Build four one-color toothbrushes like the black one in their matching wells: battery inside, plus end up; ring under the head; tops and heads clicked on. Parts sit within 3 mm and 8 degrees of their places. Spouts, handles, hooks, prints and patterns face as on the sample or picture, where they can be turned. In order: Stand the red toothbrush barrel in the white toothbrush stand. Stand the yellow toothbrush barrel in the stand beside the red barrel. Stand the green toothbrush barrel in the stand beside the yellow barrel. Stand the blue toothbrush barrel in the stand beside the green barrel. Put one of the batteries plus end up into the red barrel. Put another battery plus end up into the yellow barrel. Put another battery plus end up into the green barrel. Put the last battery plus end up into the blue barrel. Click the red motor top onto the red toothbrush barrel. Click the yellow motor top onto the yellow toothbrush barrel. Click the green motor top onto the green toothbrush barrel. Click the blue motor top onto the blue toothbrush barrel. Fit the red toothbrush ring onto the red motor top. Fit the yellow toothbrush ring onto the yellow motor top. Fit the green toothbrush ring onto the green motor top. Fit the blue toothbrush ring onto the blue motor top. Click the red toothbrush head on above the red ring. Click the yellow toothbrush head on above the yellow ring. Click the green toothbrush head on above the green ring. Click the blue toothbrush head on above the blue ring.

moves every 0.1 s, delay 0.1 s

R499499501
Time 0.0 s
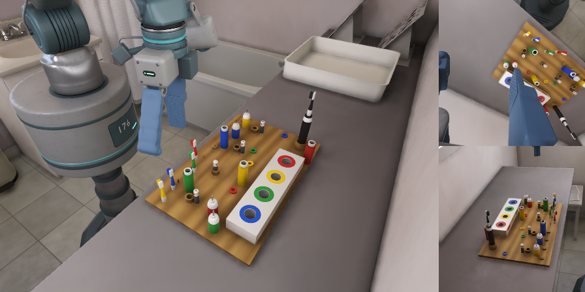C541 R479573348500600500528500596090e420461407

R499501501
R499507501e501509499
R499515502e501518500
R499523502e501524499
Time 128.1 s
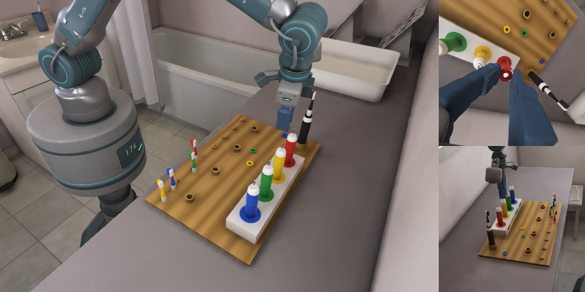C541 R545601393507597522537477590020e456507412

R511509506
R502506502
R499502500501501499500
hold
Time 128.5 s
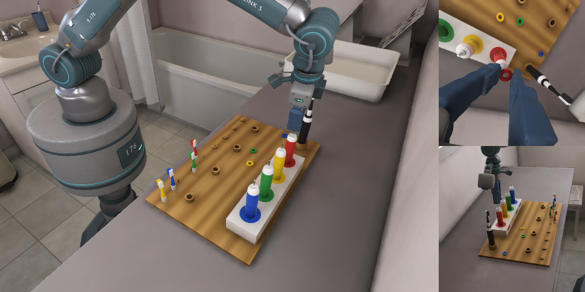C541 R552604396508597522539477589020e461511412

hold
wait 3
R498499500
hold
hold
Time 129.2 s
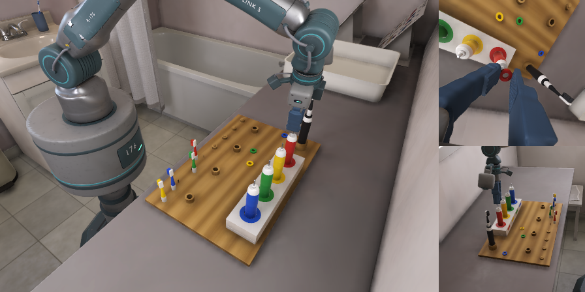C541 R552604396508597523539476589020e461511412

R499498500
hold
R499500500
R500502500
R501504500
R500504500
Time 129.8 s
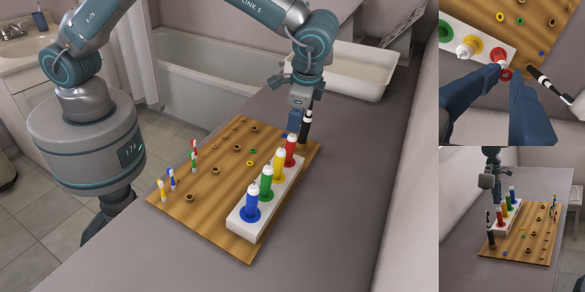C541 R552605396508597523539476589020e461511412

R499505501
R499505501
R499505500
R499504500
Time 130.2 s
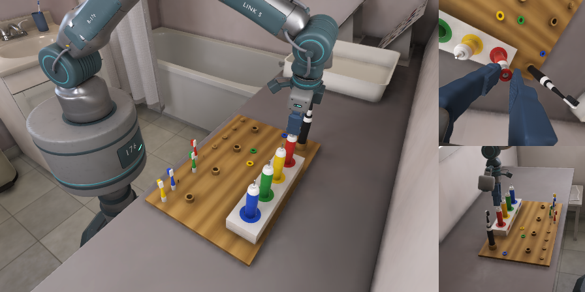C541 R552607396508597523539476589020e462512412

R499504500
R499505501
R499505501
R498505501
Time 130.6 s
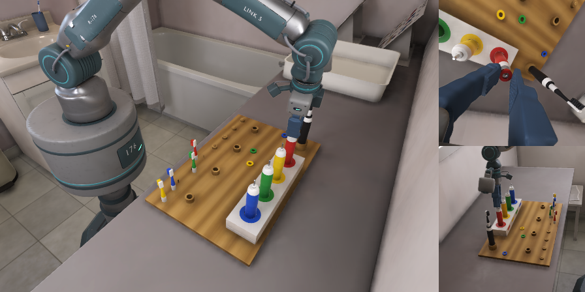C541 R552609396508597523539476589020e463513411

R498504500
R499504500
R500503500
hold
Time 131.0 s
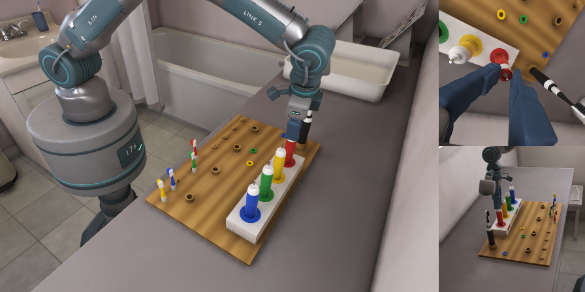C541 R552612396508597523539476589020e463514411

hold
hold
R499498501500500500510
R499498501500500500509
R499498501
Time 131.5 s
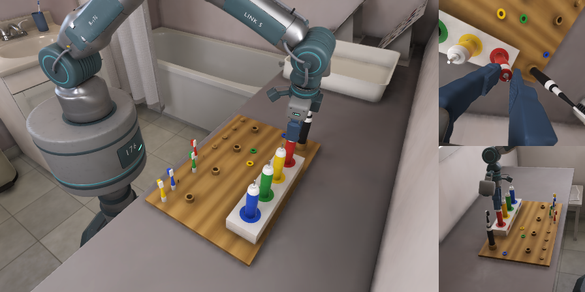C541 R552612396508597523539476589021e463514411

hold
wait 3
R499497502
R500495503
R499490503
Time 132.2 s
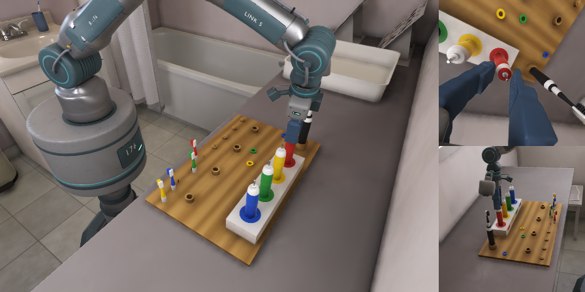C541 R552612396508597523539476589029e463514411

R497486502499501500500
R487483504499502499500
R476485506500503499494
R467501508500504499500
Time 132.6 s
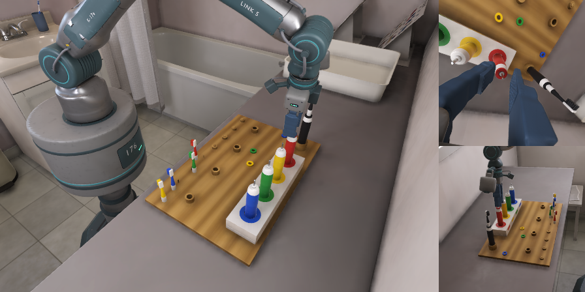C541 R550607397509597522541476588029e461510413

R463522509500505500500
R465539509500505500500
R469543508500505500500
R473545507500505500500
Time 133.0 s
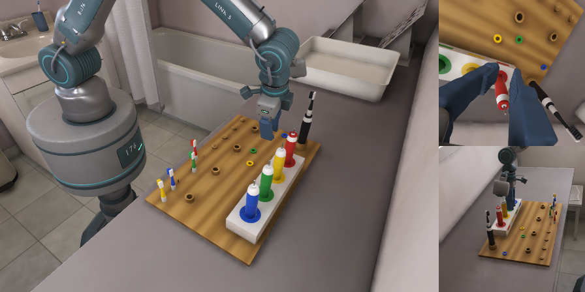C541 R536617401512597521546476585023e453503415

R477546506500504500500
R482545505500504500500
R487541503500504500500
R492529502
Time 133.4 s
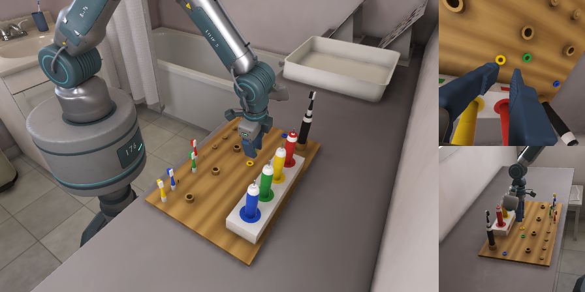C541 R528636403513597521552476582023e455505413

R496518501500502500500
R498508501
hold
hold
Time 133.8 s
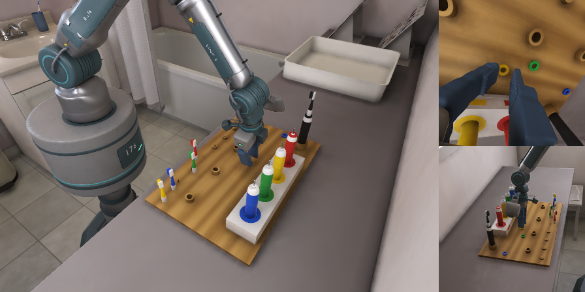C541 R526643403513597520554476581023e459509412

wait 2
R500504501499500499500
R500510501
R500512501
R500510500
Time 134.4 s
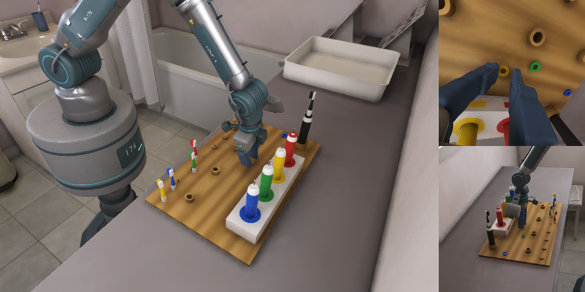C541 R526645403514597520553476581023e460510412

R499506501
R499503501
R499501501
R499502500500500500495
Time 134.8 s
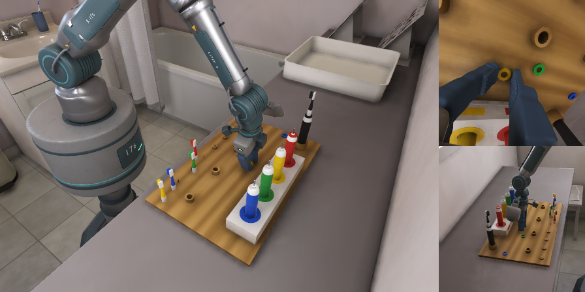C541 R527648403514597519554476581023e461511412

R499503501
R499504501
R500500501500500499497
hold
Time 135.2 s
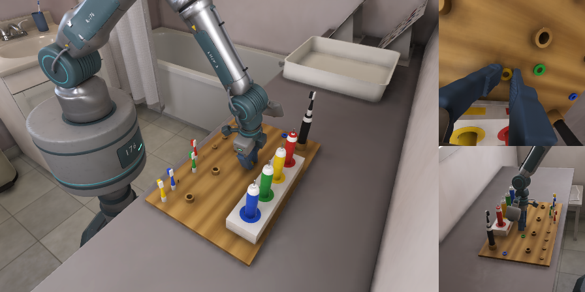C541 R526648403514597519554476581016e461511412

hold
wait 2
R500499501501500500508
R500497501
R500494502501500500500
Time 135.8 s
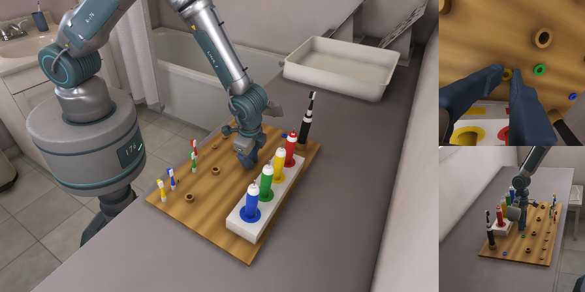C541 R526648403514597519554476581016e461511412

R499491502
hold
hold
hold
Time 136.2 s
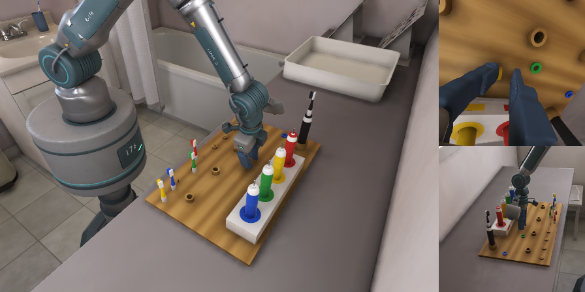C541 R527646404514597520554476581024e460510412

hold
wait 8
R500498501
hold
hold
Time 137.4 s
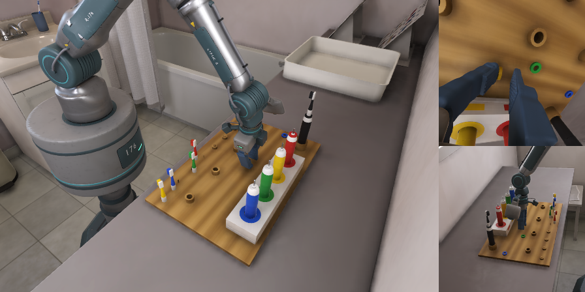C541 R527646404514597520554476581024e460510412

R499497501
R500492502
R500489502
hold
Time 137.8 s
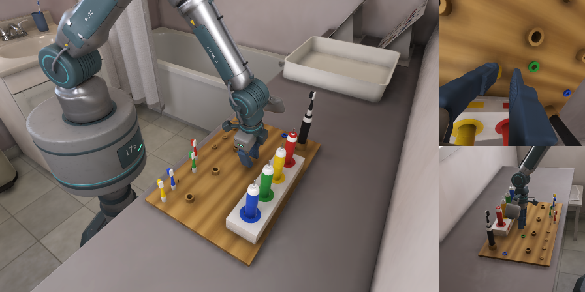C541 R527644404514597520554476581024e460509412

hold
hold
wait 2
R499497500499500501500
R499495499497500502506
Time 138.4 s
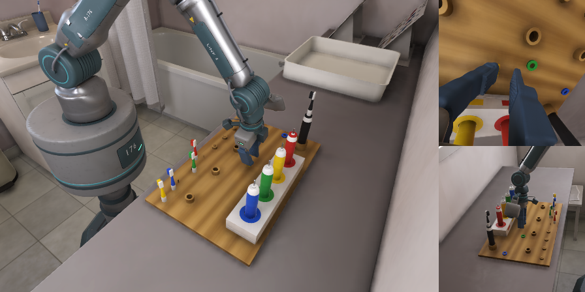C541 R527643404514597520554476581024e459509413

R497495497493500504500
R494497494491500506500
R493502493489500507500
R494507493489500507500
